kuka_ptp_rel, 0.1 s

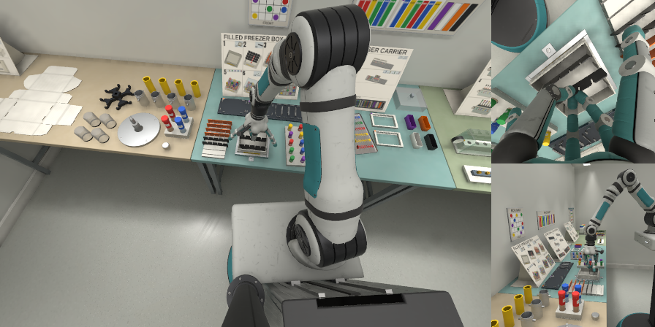R joints -12 36 113 8 29 15, 536 123 83, 2 8 -100, 99 -17 1, 2, tips 0 -8 146, 102 -33 138, 7 7 147, -6 7 147, -102 -33 138. Torso joints 779. Base. Camera 6 185 855, 45 -2 -89, -5 -100 0

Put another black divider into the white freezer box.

PTP_REL {A1 0.09, A2 0.36, A3 -0.15, A4 0.06, A5 -0.20, A6 -0.15}
GRIP(0.0)
